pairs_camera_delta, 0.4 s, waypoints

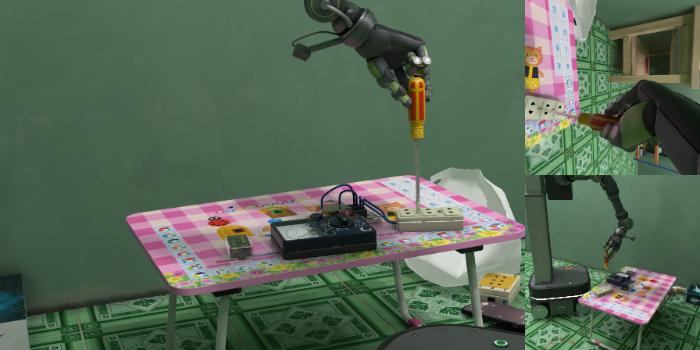R 238 -123 1405, 42 88 -21, 70 -17 70, 16, tips 16 36 112, 25 66 113, 2 69 115, -12 46 59, -26 43 54. Camera 766, -5 -97 -26

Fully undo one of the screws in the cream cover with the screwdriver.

position x=+10 y=-1 z=+5 rotation rx=-2.2 ry=-4.5 rz=+2.3 grip=-15 thumb thumb_x=+7 thumb_y=+33 thumb_z=-19 index index_x=-2 index_y=-16 index_z=-5 middle middle_x=+4 middle_y=-22 middle_z=-10 ring ring_x=+0 ring_y=+0 ring_z=+1 little little_x=+0 little_y=+0 little_z=+0
